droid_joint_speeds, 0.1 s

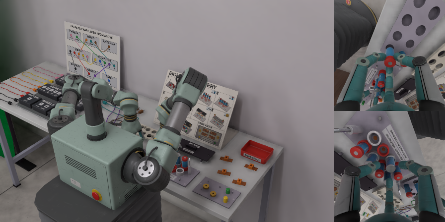R joints 123 -5 -141 107 -68 38 134, 428 17 93, 2 5 -100, -44 90 3, 49, tips 0 -32 147, 28 16 146, -28 16 147. L joints 89 45 -97 127 -127 102 110, 392 187 89, 0 0 -100, 50 87 0, 20, tips 0 20 146, 14 -9 147, -16 -9 146. Torso joints 343. Base. Camera -717 -860 1263, 67 51 -55, 59 -81 -3

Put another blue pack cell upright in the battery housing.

[-0.12, 1.34, 0.16, 0.52, -0.28, -0.47, -0.57, 0.64, 0.000, 0.000, 0.000, 0.000, 0.000, 0.000, 0.000, 0.000, 0.000, 0.26, -0.47, 0.21, -0.19, 0.28, 0.23, 0.06, 0.96, 0.000, -0.027, -0.011, -0.020, 0.010, -0.010, 0.020, 0.010, -0.010, -0.002, 0.000, 0.000, 0.00]
